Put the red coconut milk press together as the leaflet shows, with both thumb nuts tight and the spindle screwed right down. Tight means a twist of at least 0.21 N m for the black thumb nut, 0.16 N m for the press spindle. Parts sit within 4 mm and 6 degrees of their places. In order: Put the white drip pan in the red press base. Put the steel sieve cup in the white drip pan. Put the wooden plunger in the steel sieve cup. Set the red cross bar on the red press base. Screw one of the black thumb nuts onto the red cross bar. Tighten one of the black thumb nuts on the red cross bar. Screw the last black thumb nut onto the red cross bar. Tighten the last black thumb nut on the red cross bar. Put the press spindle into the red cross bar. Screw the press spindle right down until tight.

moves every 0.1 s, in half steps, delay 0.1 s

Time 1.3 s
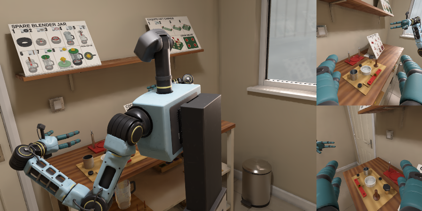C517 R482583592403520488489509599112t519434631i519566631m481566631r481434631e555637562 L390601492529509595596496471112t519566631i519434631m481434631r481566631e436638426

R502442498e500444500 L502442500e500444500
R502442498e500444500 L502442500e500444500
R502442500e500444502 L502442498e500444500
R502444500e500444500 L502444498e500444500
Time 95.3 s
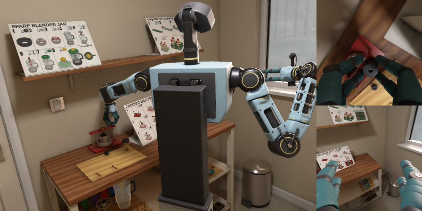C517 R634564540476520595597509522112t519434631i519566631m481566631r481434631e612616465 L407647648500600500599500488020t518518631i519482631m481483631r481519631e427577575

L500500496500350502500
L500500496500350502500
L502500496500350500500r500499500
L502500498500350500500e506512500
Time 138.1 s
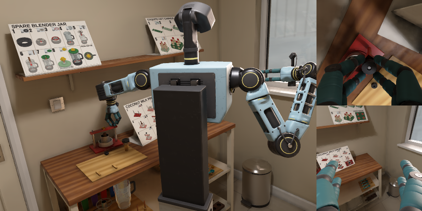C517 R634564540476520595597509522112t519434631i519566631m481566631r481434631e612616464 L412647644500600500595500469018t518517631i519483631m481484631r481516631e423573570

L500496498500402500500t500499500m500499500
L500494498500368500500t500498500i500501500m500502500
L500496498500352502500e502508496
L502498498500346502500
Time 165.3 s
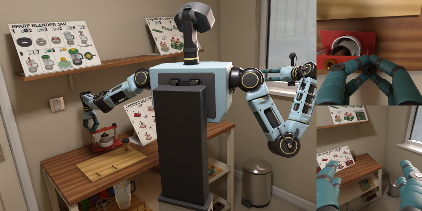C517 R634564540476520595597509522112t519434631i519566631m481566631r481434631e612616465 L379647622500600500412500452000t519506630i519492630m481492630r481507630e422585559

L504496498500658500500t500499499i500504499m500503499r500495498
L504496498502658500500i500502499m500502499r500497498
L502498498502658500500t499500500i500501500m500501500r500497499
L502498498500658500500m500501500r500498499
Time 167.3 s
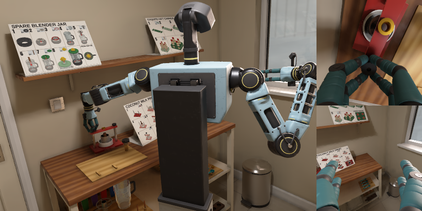C517 R634564540476520595597509522112t519434631i519566631m481566631r481434631e612616465 L379647622500600500577500437000t519507631i519491631m481491630r481509631e418575558

L502498498500508500500t499498499i500505498m500505499r500494498
hold
hold
Li500503499m500503499r500496499
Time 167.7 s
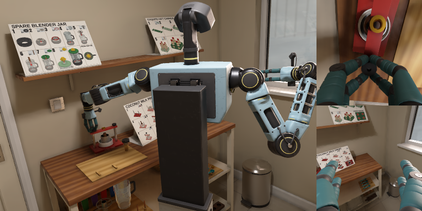C517 R634564540476520595597509522112t519434631i519566631m481566631r481434631e612616464 L379647622500600500570500428000t519507630i519492630m481492630r481508631e418575559

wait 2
L504496498t500499500i500502499m500502499r500497499
Lt499500500i500501500m500501500r500498499
Lr500499499
Lt500501500i500501500m500500499
Li500501500m500500499
Lr500499500
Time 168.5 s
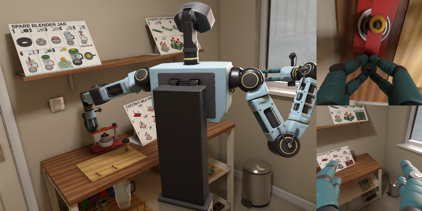C517 R634564540476520595597509522112t519434631i519566631m481566631r481434631e612616465 L379647622500600500570500428000t519508630i519491631m481491630r481508631e418575558

Lt500499500i500502499m500502500r500498499
L502498498500498500500t500501500i500501499m500501500r500499499
L502498498500496500500t500504501i500497500m500497501r500503500
L502496498500470500500t500508500i500493500m500493500r500508500
L502494498500424500500t500509501i500492501m500492501r500509501e504510498
L502494498500382500500i500492500m500492500r500508500
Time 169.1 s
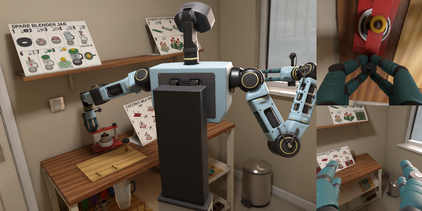C517 R634564540476520595597509522112t519434631i519566631m481566631r481434631e612616465 L379647622500600500573500431006t519511631i519489631m481489631r481510631e418575558

L502496498500356500500i500496500m500496500r500504500
L502498498500346502500
L502498498500342502500
L502498498500342500500
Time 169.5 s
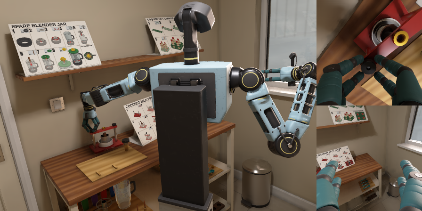C517 R634564540476520595597509522112t519434631i519566631m481566631r481434631e612616464 L380646622500600500600500495019t519517631i519482631m481482631r481517631e419577558

L502498498500342500500
L502498498500342500500m500501500e506514502
L502498498500342500500
L502498498500342500500
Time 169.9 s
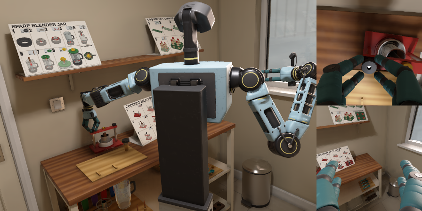C517 R634564540476520595597509522112t519434631i519566631m481566631r481434631e612616464 L380646622500600500568500574019t519517631i519482631m481482631r481517631e419578558

L500498498500342502500
L502498498500342502500
L502498500500342500500
L502498500500342500500e508516505
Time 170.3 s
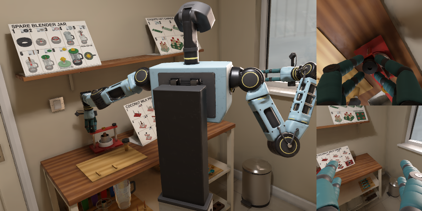C517 R634564540476520595597509522112t519434631i519566631m481566631r481434631e611616465 L379646622500600500486500599019t519517631i519482631m481483631r481517631e420580558

L502498498500342500500
L502498498500340500500
L502498498500340500500
L502498498500342500500
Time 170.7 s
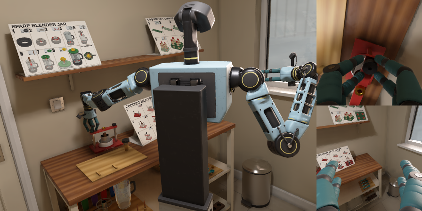C517 R634564540476520595597509522112t519434631i519566631m481566631r481434631e611616464 L380646622500600500415500552019t519517631i519482631m481483631r481517631e421582558

L502498498500342500500
L502500498500342500500e509518509
L502498498500342498500
L502498498500342498500
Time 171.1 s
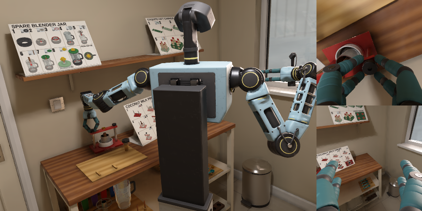C517 R634564540476520595597509522112t519434631i519566631m481566631r481434631e611616464 L380646622500600500405500468019t519517631i519482631m481483631r481517631e422584559

L502498498500342500500
L502500498500342500500e515520509
L500502498500342500500
L500502498500368500500
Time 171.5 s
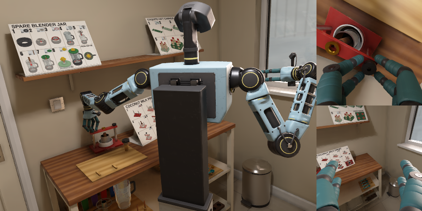C517 R634564540476520595597509522112t519434631i519566631m481566631r481434631e611616464 L380646622500600500465500406019t519517631i519482631m481483631r481517631e424587560

L502502498500414500500
hold
hold
hold
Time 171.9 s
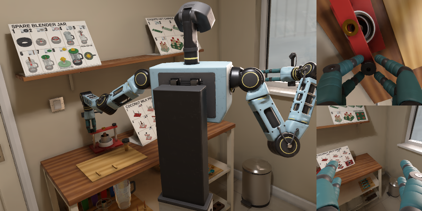C517 R634564540476520595597509522112t519434631i519566631m481566631r481434631e611616464 L380646622500600500522500402019t519517631i519482631m481483631r481517631e426589561

hold
L502498498500502500500t500494499i500505500m500504500r500495500
L502498500500504500500
L500498500500506500500t500494500m500504500
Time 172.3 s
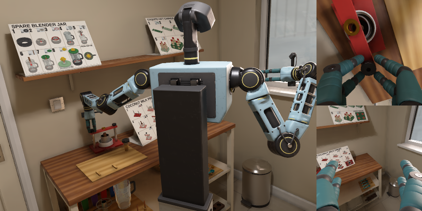C517 R634564540476520595597509522112t519434631i519566631m481566631r481434631e611616464 L380646622500600500523500403015t519515631i519484631m481484631r481516631e426589561

L500498500500516500500t500496500i500505500m500504500r500495500
L500498498500554502500i500504500m500505500
L502498498500598502500t500499499i500503499m500504499r500496499
L502498498500634500500t500494498i500509497m500509497r500490496
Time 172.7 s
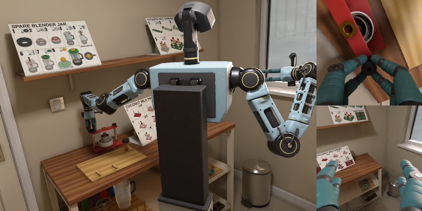C517 R634564540476520595597509522112t519434631i519566631m481566631r481434631e611616464 L379647622500600500507500400004t519510631i519489631m481489631r481512631e425589561

L502498498500650500500t500492496i500513494m500513494r500486494e489488493
L504498498500656500500
L504496498500658500500
L504496498500658500500m500509496
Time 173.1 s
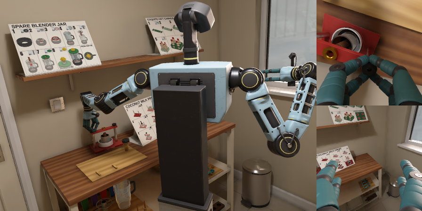C517 R634564540476520595597509522112t519434631i519566631m481566631r481434631e611616464 L379647622500600500432500427000t519506629i519493629m481493629r481508630e424587560

L502496496500658500500t499495498
L502496496500658500500
L502496498500658500500e494486498
L502496498500658500500
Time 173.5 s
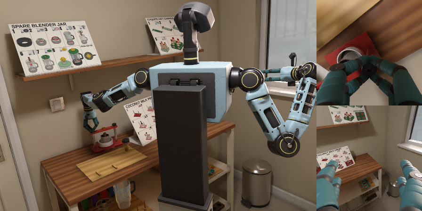C517 R634564540476520595597509522112t519434631i519566631m481566631r481434631e612616464 L379647622500600500400500505000t519506629i519493629m481493629r481508630e422584559

L502496498500658500500
L502496498500658500500
L502496498500658500500
L504496498500658500500
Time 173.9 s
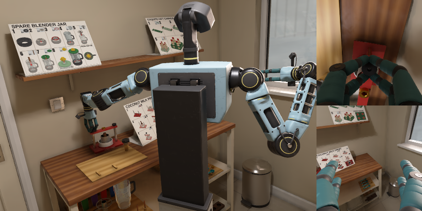C517 R634564540476520595597509522112t519434631i519566631m481566631r481434631e612616465 L379647622500600500440500580000t519506629i519493629m481493629r481507630e421581559

L504496498500658500500e496492498
L504496498502658500500
L504496498502658500500
L504496498500658500500
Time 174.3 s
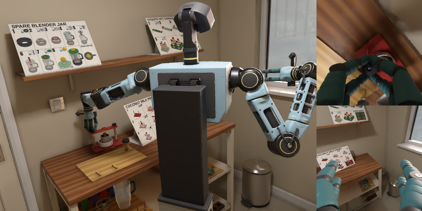C517 R634564540476520595597509522112t519434631i519566631m481566631r481434631e612616465 L379647622500600500524500597000t519506629i519493629m481493629r481507630e420579558

L504496498500658500500
L504496498500656500500
L504496498500656500500
L502496498500658500500
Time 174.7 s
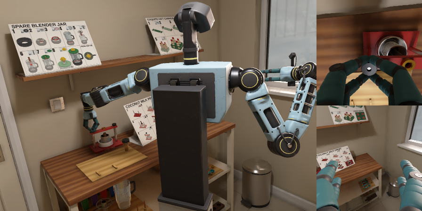C517 R634564540476520595597509522112t519434631i519566631m481566631r481434631e612616465 L379647622500600500590500544000t519506629i519493630m481493629r481507630e419577558

L502496498500658500500e500496500
L502496498500658500500
L504496498500650500500
L502496498500610500500
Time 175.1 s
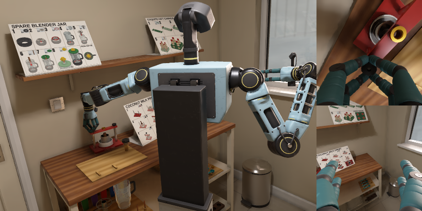C517 R634564540476520595597509522112t519434631i519566631m481566631r481434631e612616464 L379647622499600500587500450000t519506629i519492630m481493630r481507630e418576558

hold
hold
Lt500497499i500508497m500507497r500492497
L504496498500502500500t500498500i500506498m500505498r500494498
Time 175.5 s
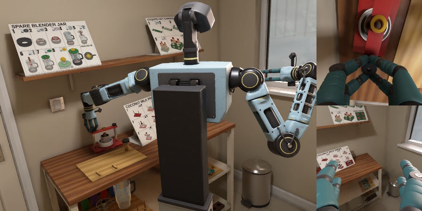C517 R634564540476520595597509522112t519434631i519566631m481566631r481434631e612616464 L379647622499600500571500429000t519506629i519493630m481493630r481507630e418576558

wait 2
Li500507497
Lt499499499i500506498m500505498r500495498
L502498498500496500500t499504500i500500499m500499499r500501499
L502496498500470500500t499509501i500493501m500493501r500508501
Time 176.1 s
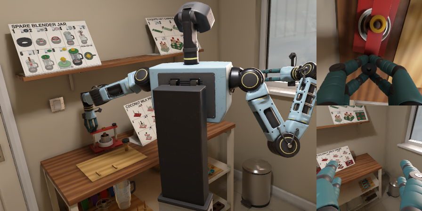C517 R634564540476520595597509522112t519434631i519566631m481566631r481434631e612616465 L379647622500600500570500429000t519506630i519492630m481493630r481507630e418576558

L502494498500424500500t500511502i500491501m500491501r500510501
L502494498500382500500t500510501i500490501m500490501r500510501
L502496498500356500500m500492501
L502498498500346500500t500502500i500497500m500497500r500502500e506514498
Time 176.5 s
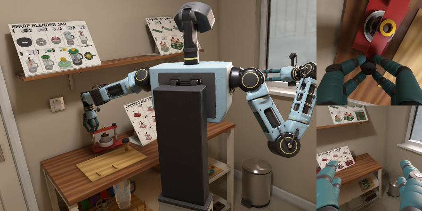C517 R634564540476520595597509522112t519434631i519566631m481566631r481434631e612616464 L380646622500600500589500455015t519516631i519485631m481485631r481515631e418576558

L502498498500342500500
L502498498500342500500t500499500i500501500m500501500
L502498498500342502500
L502498498500342502500
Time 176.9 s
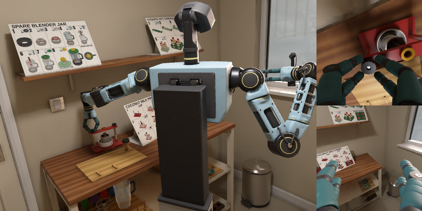C517 R634564540476520595597509522112t519434631i519566631m481566631r481434631e611616464 L380646622501600500592500538020t519518631i519482631m481482631r481518631e419578558

L502498500500342502500
L502498498500342500500
L502498498500342500500e506514502
L502498498500342500500
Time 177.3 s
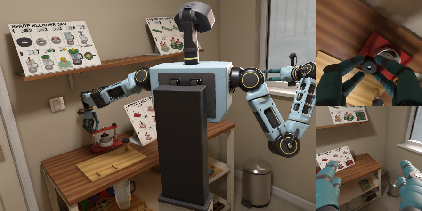C517 R634564540476520595597509522112t519434631i519566631m481566631r481434631e611616464 L380646622500600500530500596018t519517631i519483631m481482631r481517631e419579558

L502498498500342500500
L502498498500342500500
L502498498500342500500
L502498498500342500500e506516502
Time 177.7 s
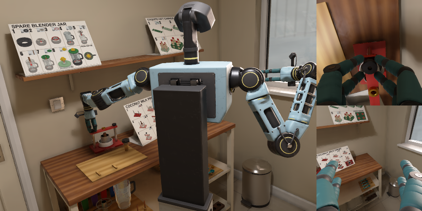C517 R634564540476520595597509522112t519434631i519566631m481566631r481434631e611616464 L380646622500600500445500584018t519517631i519483631m481482631r481517631e420581558

L500498498500342500500
L500498498500342500500
L502498500498342500500
L502500498498342500500e513518509
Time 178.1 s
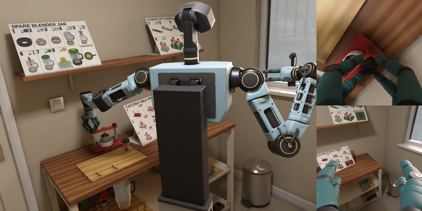C517 R634564540476520595597509522112t519434631i519566631m481566631r481434631e612616464 L379646622500600501401500511018t519517631i519483631m481482631r481517631e421583558

L502498498500342500500
L502498498500342500500
L502498500500342500500
L502500498500342500500
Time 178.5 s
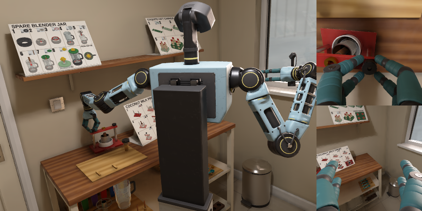C517 R634564540476520595597509522112t519434631i519566631m481566631r481434631e611616464 L379646622500600500428500431018t519517631i519483631m481482631r481517631e423586559

L502502498500342500500
L502502498500368500500e513518509
L502502498500414500500
hold
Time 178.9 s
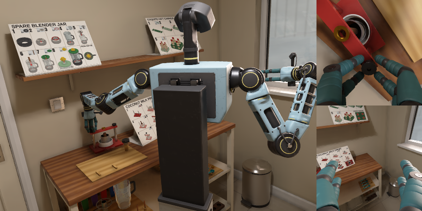C517 R634564540476520595597509522112t519434631i519566631m481566631r481434631e611616464 L380647622500600500505500400018t519517631i519483631m481482631r481517631e425588561

hold
hold
hold
L500498498500502500500t500496500i500505500m500505500r500495500
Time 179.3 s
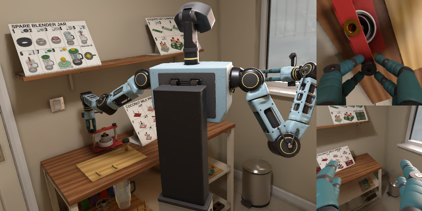C517 R634564540476520595597509522112t519434631i519566631m481566631r481434631e612616465 L380647622500600500523500403018t519517631i519483631m481482631r481517631e426589561

L500498498500506500500
Lt500496500m500505500r500495500
L502498498500516500500t500495500i500505500m500505500r500495500
L502498498500554500500m500504500r500496500
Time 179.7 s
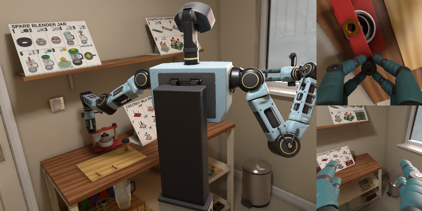C517 R634564540476520595597509522112t519434631i519566631m481566631r481434631e612616464 L379647622500600500521500402010t519513631i519487631m481487631r481513631e426589561

L502498498502598500500t500498499i500504498m500504498r500495498
L502498498502634500500t500494498i500510496m500511496r500489496
L502498498500650500500t500492497i500514494m500514494r500486494
L502496498500656502500i500512495
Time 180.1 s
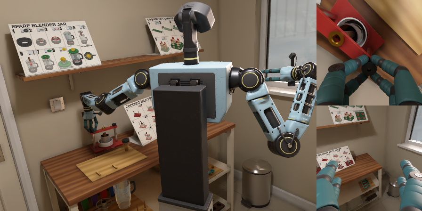C517 R634564540476520595597509522112t519434631i519566631m481566631r481434631e612616465 L379647622500600500469500405001t519509630i519492630m481492630r481508630e424588560

L504494498500658500500e494486494
L504496498500658500500i500510496r500489495
L502496498500658500500
L502496496500658500500
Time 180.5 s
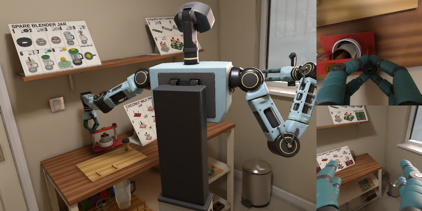C517 R634564540476520595597509522112t519434631i519566631m481566631r481434631e612616465 L379647622500600500407500463000t519507630i519493630m481494630r481508630e423585559

L502496498500658500500
L502496498500658500500
L502494498500658500500i500509496m500509496r500490496
L502496498502658500500m500508496e494490496
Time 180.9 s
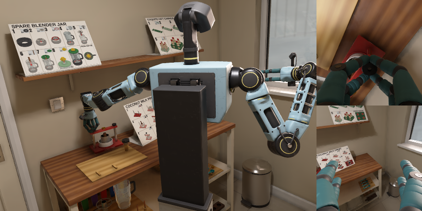C517 R634564540476520595597509522112t519434631i519566631m481566631r481434631e611616464 L379647622500600499412500548000t519507630i519493630m481494630r481508630e421582559

L502496498502658500500t500496498i500508496
L502496498500658500500i500508497m500507497r500491496
L502494498500658500500t499497499i500507497
L502496498500658500500r500492497
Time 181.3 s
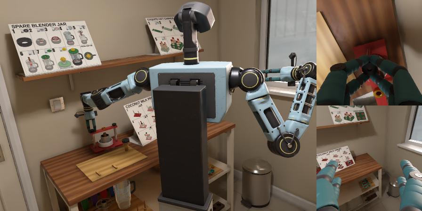C517 R634564540476520595597509522112t519434631i519566631m481566631r481434631e612616465 L379647622500600500481500598000t519507630i519493630m481494630r481508630e420580558

L502496498500658500500m500507497e498492500
L502496498500658500500i500507497m500506497
L504496498500658500500t500497499i500506498m500505498r500493497
L504496498500658500500t500498499i500505498m500504498r500494498
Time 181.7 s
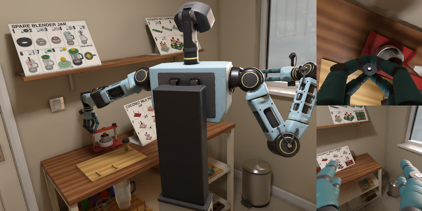C517 R634564540476520595597509522112t519434631i519566631m481566631r481434631e611616465 L379647622500600499563501578000t519507630i519493630m481493630r481508631e419578559

L504496498500658500500i500504498r500495498
L504496498500658498500t500499500i500503499m500503499r500497499
L502496498500658498500t499500500i500502499m500502499
L502496498500658498500r500498499
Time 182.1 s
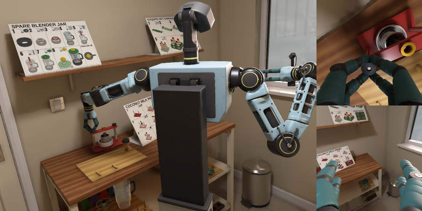C517 R634564540476520595597509522112t519434631i519566631m481566631r481434631e611616464 L379647622500600499600500501000t519507630i519492631m481492630r481508631e419577558

L502496498500650500500m500502499e500498498
L502496498500608500500i500502499m500501499r500499499
L504496498500562500500t500501501i500501500m500501500
hold
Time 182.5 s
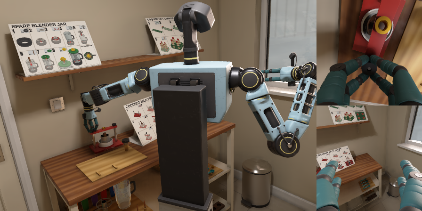C517 R634564540476520595597509522112t519434631i519566631m481566631r481434631e611616465 L379647622500600500574500433000t519508630i519492631m481492630r481508631e418576558

Lt500499500i500503499m500503499r500497499
Li500503499
Li500502499m500502499r500498499
L502496498500498500500t500501500i500501499m500501499r500499499
L502496498500496500500t500505500i500497500m500497500r500503500
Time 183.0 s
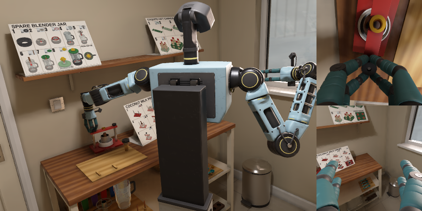C517 R634564540476520595597509522112t519434631i519566631m481566631r481434631e611616464 L379647622500600500569500428000t519507631i519492631m481492631r481508631e418576558

L502494498500470500500t500509500i500493500m500492500r500507500
L502492498500428500500t499509501i500492501m500491501r500509501
L502492498500386500500i500492500m500491500r500508500
L502496498500362500500m500495500r500504500
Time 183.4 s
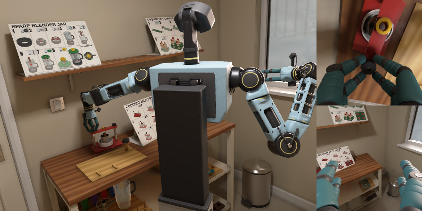C517 R634564540476520595597509522112t519434631i519566631m481566631r481434631e611616464 L379646622500600500584500445014t519516631i519486631m481485631r481515631e419576559

L502498498500354502500t500501500i500498500m500498500
L502500498500350502500
L502498498500350502500m500501500e504514498
L502498498500350500500
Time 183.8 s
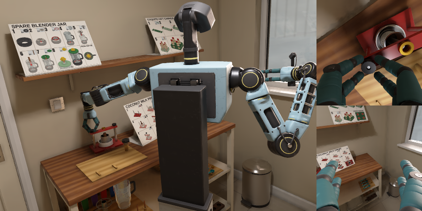C517 R634564540476520595597509522112t519434631i519566631m481566631r481434631e611616464 L379646622500600499597500522019t518517631i519482631m481482631r481517631e419576558

L502498498500350500500
L502498498500350500500
L500498498500350502500
L502498498500350502500
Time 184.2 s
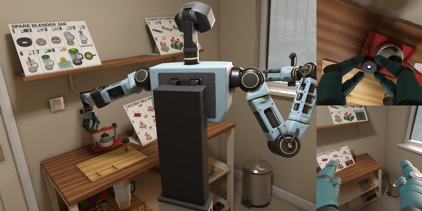C517 R634564540476520595597509522112t519434631i519566631m481566631r481434631e611616464 L379646622500600500549500587019t518517631i519482631m481483631r481517631e419578559

L502498498500350500500
L502498498500350500500e506516502
L502498500500348500500
L502498500500348500500
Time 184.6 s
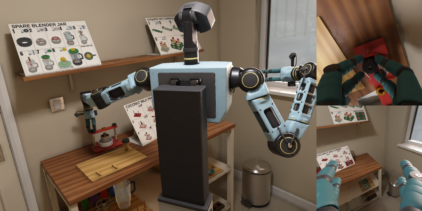C517 R634564540476520595597509522112t519434631i519566631m481566631r481434631e611616464 L379646622500600500468500595019t518517631i519482631m481483631r481517631e420580558

L502498498500350500500
L502498498500350500500
L502498498500350500500e508516503
L502498498500350500500
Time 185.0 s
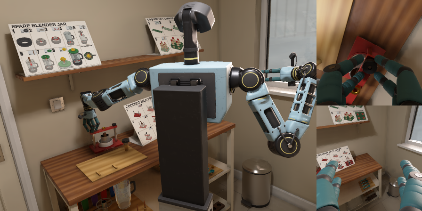C517 R634564540476520595597509522112t519434631i519566631m481566631r481434631e612616465 L380646622500600500408500539019t518517631i519482631m481483631r481517631e421582558

L502498498500350500500
L502500498500350500500
L502500498500348500500
L500498498500348500500e511518509
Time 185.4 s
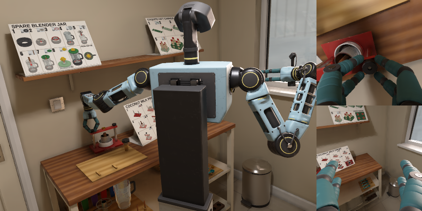C517 R634564540476520595597509522112t519434631i519566631m481566631r481434631e611616464 L379646622500600500409500458019t518517631i519482631m481483631r481517631e422584559

L500500498500350500500
L502502498500350500500
L502502498500374500500
L502500498500418500500
